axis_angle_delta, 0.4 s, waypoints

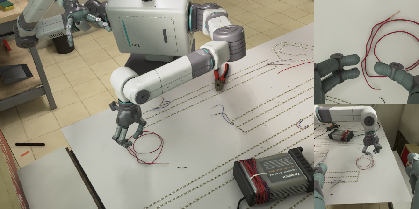R 437 -134 329, 66 65 -37, 71 -71 0, 126, tips 0 -75 146, 12 74 147, -12 74 147. L 690 70 71, 8 -3 -100, -88 46 -9, 20, tips 0 19 130, 12 -18 131, -12 -18 131. Camera 1434 401 875, -74 -23 -63, -24 97 -7

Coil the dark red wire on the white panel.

right position: 0.0 0.0 0.0; rotation: -1.00 -0.04 -0.06 0.1
left position: -0.8 -0.7 -4.3; rotation: 0.21 0.86 -0.47 5.1; gripper: 3.4; thumb: 0.0 0.7 0.0; index: 0.0 -0.6 0.0; middle: 0.0 -0.6 0.0
